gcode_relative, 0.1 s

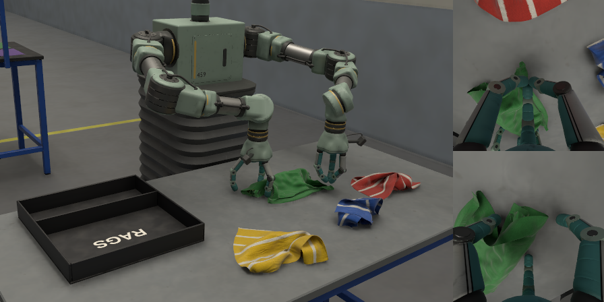R 463 -81 17, 0 0 -100, -100 -4 0, 99, tips 0 -57 147, 50 29 147, -50 29 147. L 583 108 46, 0 0 -100, 100 9 0, 2, tips 0 9 146, 9 -3 146, -7 -5 146. Base. Camera 1580 -1029 655, -75 56 -34, 59 81 4

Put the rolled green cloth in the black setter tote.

T2 G91 G1 X-3.6 Y1.9 Z1.0 A0.0 B0.0 C-0.3 S15.3
T2 M100 (thumb) 0.0 1.6 0.2
T2 M100 (index) 1.3 -0.7 0.2
T2 M100 (middle) -1.7 -0.7 0.0
